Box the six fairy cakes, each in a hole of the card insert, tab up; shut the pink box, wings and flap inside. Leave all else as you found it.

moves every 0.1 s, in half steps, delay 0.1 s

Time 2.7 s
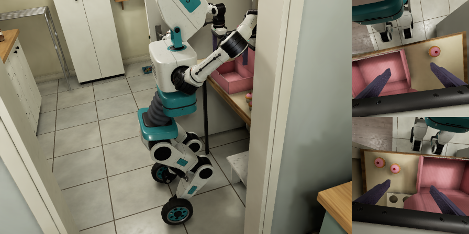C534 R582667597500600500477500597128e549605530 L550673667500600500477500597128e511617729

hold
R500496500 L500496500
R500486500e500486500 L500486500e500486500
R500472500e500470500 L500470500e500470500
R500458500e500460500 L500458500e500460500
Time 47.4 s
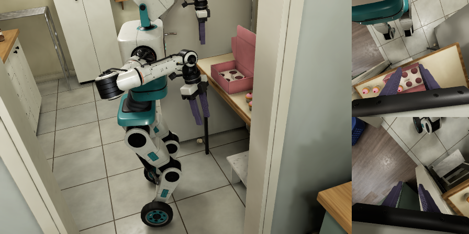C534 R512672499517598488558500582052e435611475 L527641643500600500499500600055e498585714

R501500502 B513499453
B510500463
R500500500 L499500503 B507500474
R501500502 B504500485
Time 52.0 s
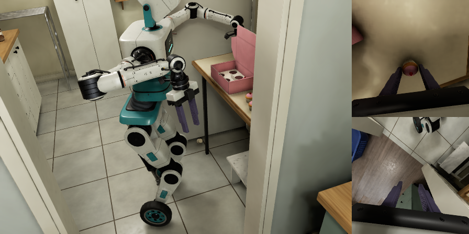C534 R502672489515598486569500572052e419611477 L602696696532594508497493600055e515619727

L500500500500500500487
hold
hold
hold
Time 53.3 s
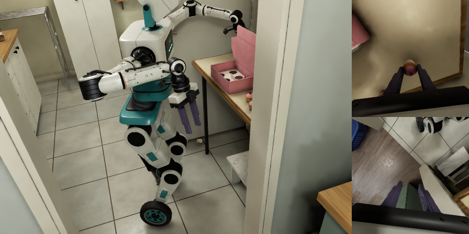C534 R505677493519597488557499582055e420612477 L599685696532594509493493600044e513615728

R536554548496448491500 L443410518501482502500
R537552552496446491500 L438412517501482502500
R542546554496446491500 L435416514501482502500
R552530568497448493500 L428420508501484502500
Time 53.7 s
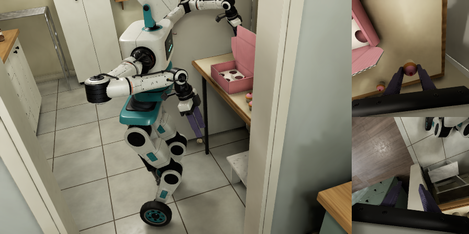C534 R512688503529595495521499598055e426614474 L586665699531594513480493598044e504612733

R560514580498452494500 L421428496501486502500
R567498586496458495500 L416448476501490502500e476488509
R568486588497464497500 L416470455e483488506
R568478588497466499500 L428498435e499486498
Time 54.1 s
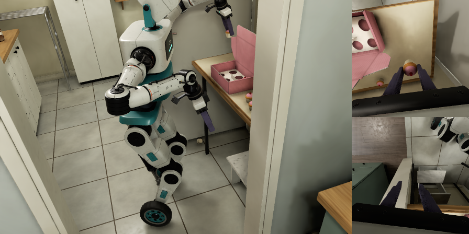C534 R525692520534594504484501599055e444626470 L569650698530594516470493595044e498611736

R568476588497468499500e629554519 L441524420499500503500
R568476588497468499500 L459544411499502503500
R568474588497468499500 L472554410
R568476588497468499500 L480560409
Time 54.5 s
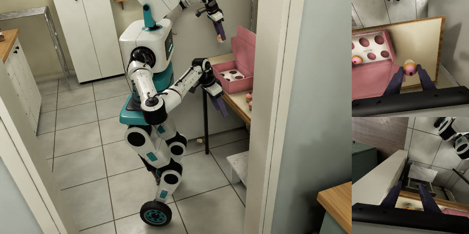C534 R540687540532594510460504591055e473639474 L557654681530594517470493595044e501607734

R568476588497468499500 L487564409
R568476588497468499500 L490564407498502501500
R569476585497470499500 L492562411e567484434
R575484578499474498500 L490552424
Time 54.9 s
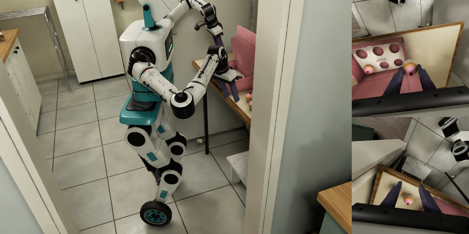C534 R555682559529594516439506579055e498642488 L554667662530594517471492595044e515603723

R581494565499480498500 L490538442
R575504546501488497500 L493522466
R563510525 L498508488
R536508510 L499500496498500501500
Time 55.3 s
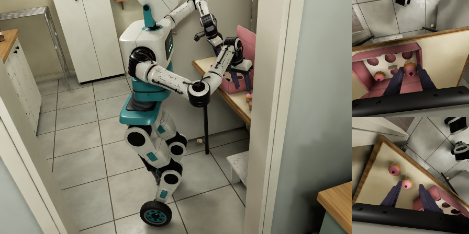C534 R571680574526595519427506568055e512641503 L552675650530594517471492595044e524602712

R513504501
R503502497499502498500
hold
R500502500 L500506500
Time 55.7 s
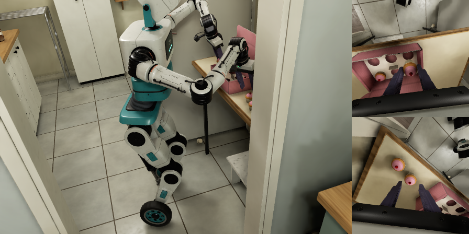C534 R576681575526594519427507568055e514641506 L552675649529594516471493595044e524602712

R505518502e500500500 L501528502
R509536507 L501552502
R512544510 L501564502
R512546510 L500564500
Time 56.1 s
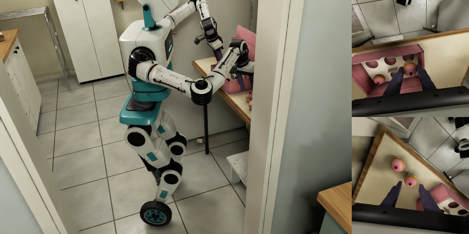C534 R577685576527594519427507568055e514642506 L552681649529594516471493595044e526605712

R514544508 L500554500e510520494
R512540508500500500487 L499540498
R506524504 L500522496
R501508502 L502508493
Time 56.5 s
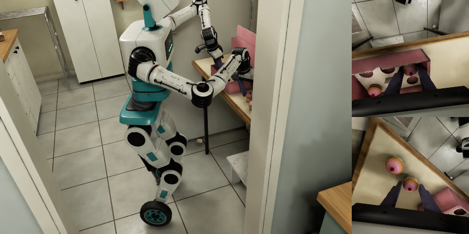C534 R580695578526595519427507568055e515646508 L552693649529594516471493595044e528610711

R500500500
L502498499500500500509
hold
hold
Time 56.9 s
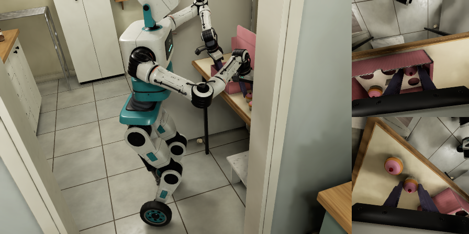C534 R580696578527595519427507568046e514647509 L552694648529594516471493595044e529610710

hold
hold
hold
hold
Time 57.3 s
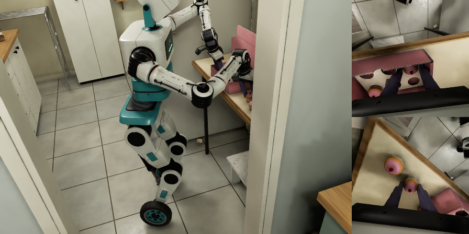C534 R580696578527595519427507568043e514647509 L553694648529594516471493595053e529610710

hold
R500474504500504500500 L499472498
R495448510502510499500 L500444500500500500503
R489438528501526497500 L501426504500502500500
R484442542500540500500 L504424516500508500500
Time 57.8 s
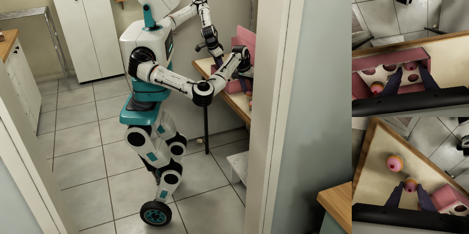C534 R580690579528594519430507571043e515644509 L553688648530594516471493595053e528607711

R475440557498540501500 L512444549500524496500e440492568
R464436569498530501500 L517470583502542493500e406524602
R457436578500514500500 L518486602501550491500e378558613
R453446580500506500500 L522496607501550491500e361574602
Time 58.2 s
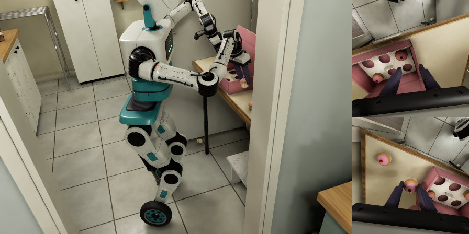C534 R574677591532594510451507587043e522638520 L555676658535593510489494599056e514607725

R457480583500512500500e521468567 L527500605500548489500
R465512582501522502500e518466570 L535502602500546489500
R477526564501526502500 L548504597499544487500
R487526539502522499500 L563502587497538486500
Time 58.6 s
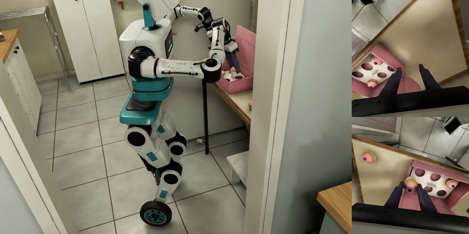C534 R564672609533594506461507592043e527631535 L561675682542590495525494597056e484623742

R496516517502512499500 L584500568496530484500
L600502548496522484500
L609504521495514487500
L614502495495506487500
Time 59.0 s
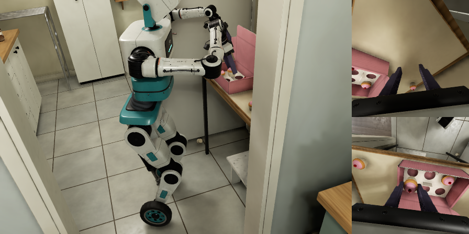C534 R563675614533594503471507595043e527631541 L578676697549585480546494588056e478627743

R500500500 L611504470496502491500
L605506451497500493500e593462464
L599508434500498494500e599460451
L592506426500496496500
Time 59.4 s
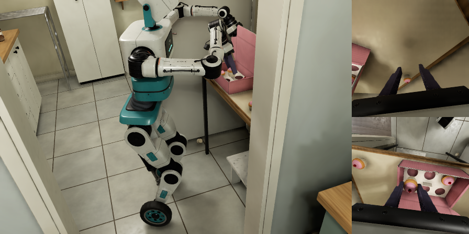C534 R563675614533594503471507595043e527631541 L602677693554581476549494587056e496620738

L586508418
L583512415500498500500
L580514412501498502500
L576514413
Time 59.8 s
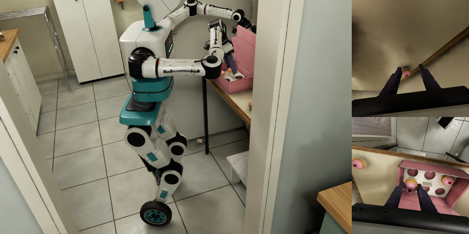C534 R563675614533594503471507595043e527632541 L622679678555580477547493588056e517615724

L564518426502500499500
L552518446502502499500e548510435
L528512468e527502460
L509504484e508500486
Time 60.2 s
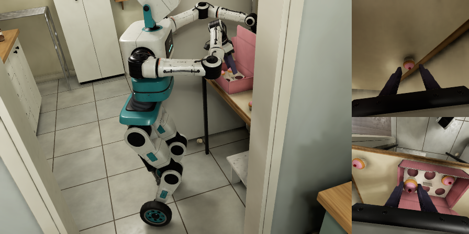C534 R563675614533594503471507595043e527632541 L636682663554581478547493588056e532616708

hold
hold
hold
hold
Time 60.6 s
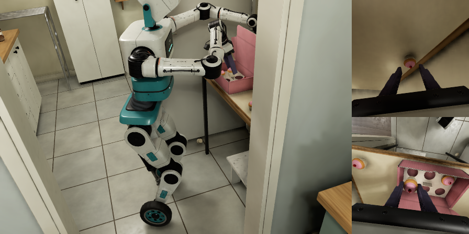C534 R563675614533594503471507595043e527632541 L638683662554581477547493588056e533616706

R500526500 L509514496
R503554501 L518530491
R504566500 L525540486
R502564499 L525540488
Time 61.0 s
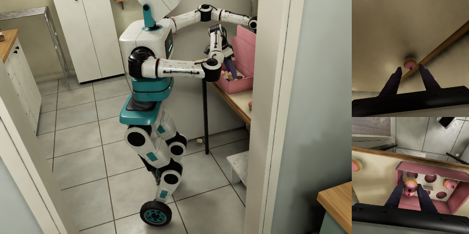C534 R563683614533594503471507595043e527635540 L640687660554581477547493588056e534619704

R500554500 L524538489
R500540500 L520534490
R500522500 L512522493
hold
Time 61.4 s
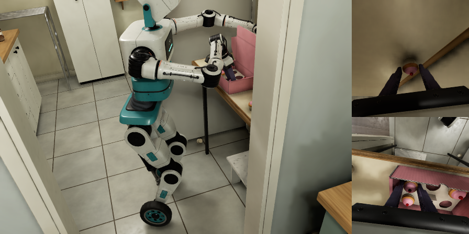C534 R563694614533594503471507595043e526641539 L645695658554581477547493588056e538625697

R498500501
R500500500500500500509 L499498503500500500487
R500500500
L500500500
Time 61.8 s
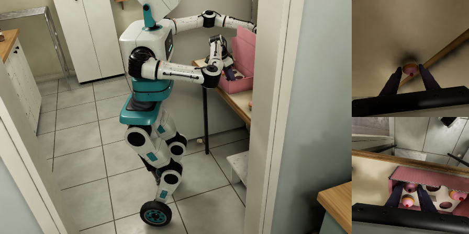C534 R563694614533594503471507595043e526642539 L645695658554581477547493588056e538626696

hold
hold
hold
hold
hold
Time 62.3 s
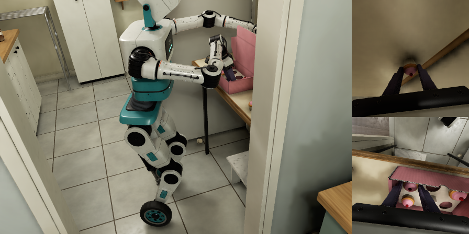C534 R563694614533594503471507595052e526642539 L645695658554581477547493588045e538626696

R500472500 L495474504500498500500
R500442500500500500503 L485446510500496500500e488460526
R500422496 L465426526500494500500e469444553
R502420484e505454490 L447422542500492500500e456444570
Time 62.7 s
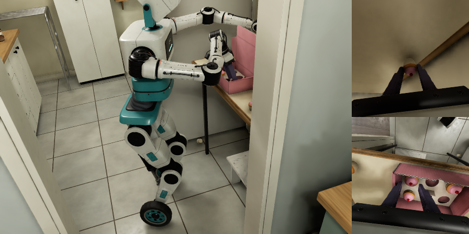C534 R563686614533594504471507595052e526639540 L643687660555581478545493589044e537621699

R512442446501498497500 L438422551500492500500e447446574
R519470409505496496500 L434426551498492501500
R522494389507498495500 L432428547499492503500
R521508387508500493500 L430428546501490502500
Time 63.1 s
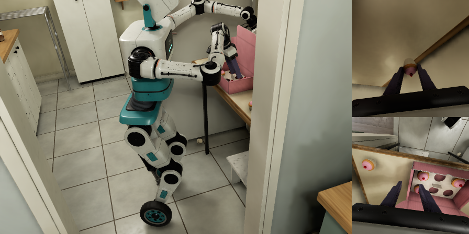C534 R566675600535593507469505595055e525633529 L629671670557580482539493592044e525610715

R517516387507502491500 L427428545501490502500
R514516385505504492500 L424430542501490502500
R514514385504504494500e432510406 L420434537501490502500e434494547
R516514391505500496500e432504417 L414438533499490503500e437496541
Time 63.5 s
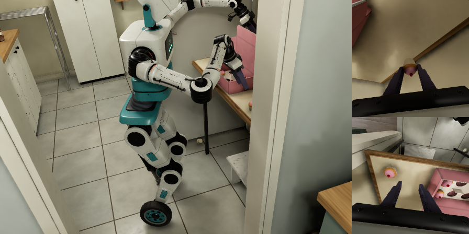C534 R570678575541590511471502596055e514639505 L613655679558580486532493594044e511606727

R516518408503500497500 L409440526499488503500
R517518432501500497500 L406444517501488502500
R512512463 L403452505501486502500
L400460496501484502500
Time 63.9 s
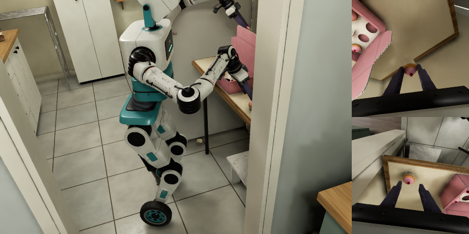C534 R574681557543589514470500596055e501640490 L592642684559580491524493597044e498608735

L398468485501484502500
R500500500 L398480473501482502500
L404500457501480502500e495480498
L417520446499476503500e509460486
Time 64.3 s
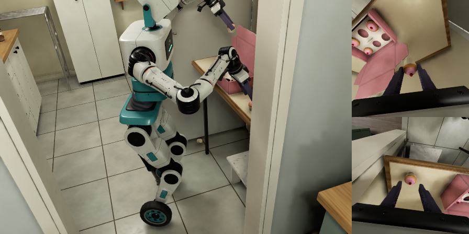C534 R574682556543589513470500596055e501640490 L570636679560580499510493599044e491610738

L445550440499474503500
L475574439501474502500
L505588445500476504500
L526592451499478503500
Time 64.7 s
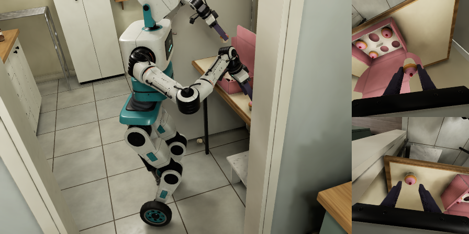C534 R574682556543589513471500596055e501640490 L561649666559580511491492599044e498600732

L539594457498480501500e582480430
L543590462498482501500e577492428
L538576470498484501500
L528558479500486500500
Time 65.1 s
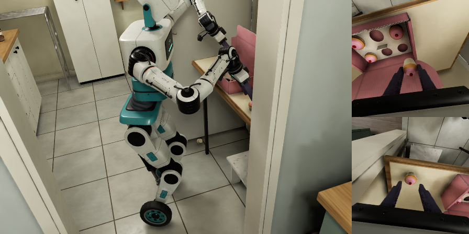C534 R574682556543589513471500596055e501640490 L569669658555581520476492597044e517595717

L517530487499492498500
L505510496
hold
hold
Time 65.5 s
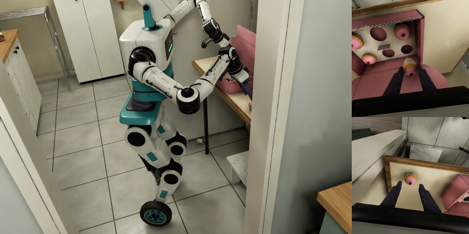C534 R574682556543589513471500596055e501640490 L572675655555580523470493595044e524597710

R510518503 L499526498
R517536504 L501554497
R520544507 L502566499e521526488
R522544507 L500564500e518524487
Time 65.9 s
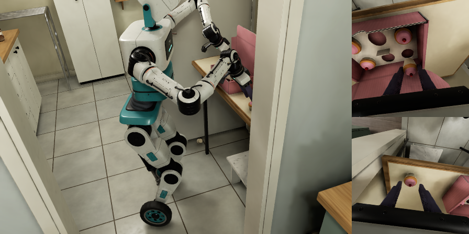C534 R577687557543589513470500596055e501642491 L572682655555581523471493595044e526600709

R522542507 L499554498
R519538505 L499542498
R511522502 L500522500
hold
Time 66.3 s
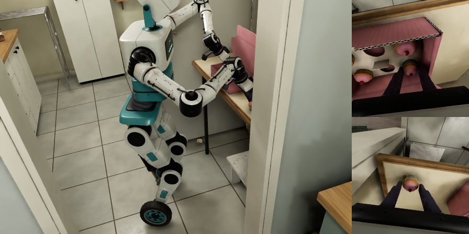C534 R581696559543589513470500596055e503646494 L572693655555581523471493595044e530605707

L500500500
R500500500500500500487 L500500500500500500509
hold
hold
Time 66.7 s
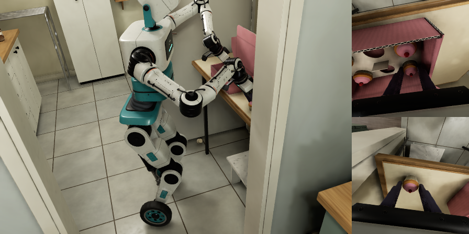C534 R581696559543589513470500596053e503646494 L572694655555580523471493595044e530605707

hold
hold
hold
hold
R497474510 L500476500
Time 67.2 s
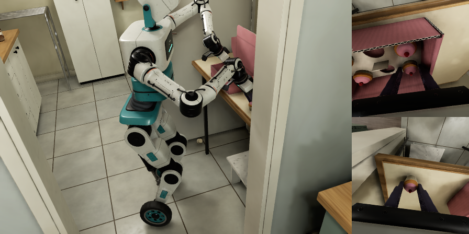C534 R581696559543589513470500596044e503646494 L572693655555580523471493595053e530605707

R493450522 L500450500500500500503
R481448552500502500500 L498434501e478464515
R471456582 L494428507499502503500e469464525
R469458593500498500500 L479434529497512508500e441480563
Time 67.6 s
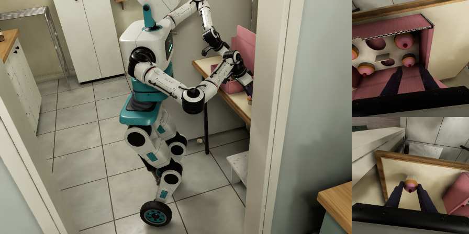C534 R579688564543589513471500596043e506644496 L572684655555580523471493595055e527601709

R467452594500494500500 L459448554494522513500
R467448592500492500500 L448466571496528517500
R469446591500492500500 L449478579497532520500
R472456594500492500500e541470568 L456484586498532522500
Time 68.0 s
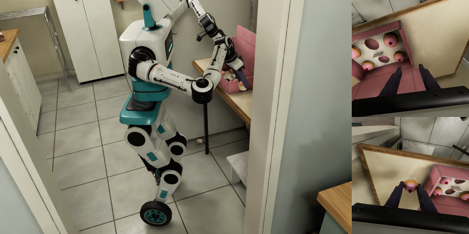C534 R572677585543589514468500595043e516640508 L564672665550586512486495599056e508602728

R471472599e538476577 L464486591498532522500
R470490601500500500500e533484581 L474484595500534522500
R473504602502504499500 L480482598501536519500
R474514604502506499500 L480482598502536516500
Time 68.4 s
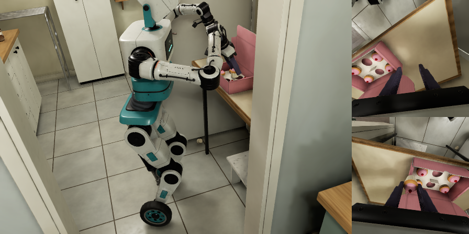C534 R565671606543589515465501594043e524634525 L556668685538593498513497599056e484622742

R474518600500506500500 L481480591502536516500
R476516584500506500500 L483484573502530512500
R483512562502504499500 L487488550503522507500
R491506533502502499500 L493494526
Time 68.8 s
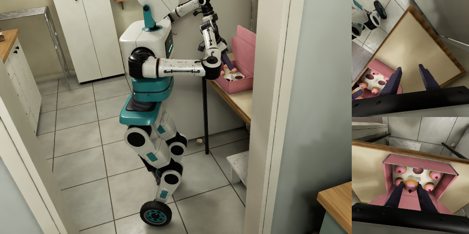C534 R559674627543589513470501595043e527634546 L551664703526596489539500592056e475632744

R497502510 L497498510503502503500
hold
hold
R501528502
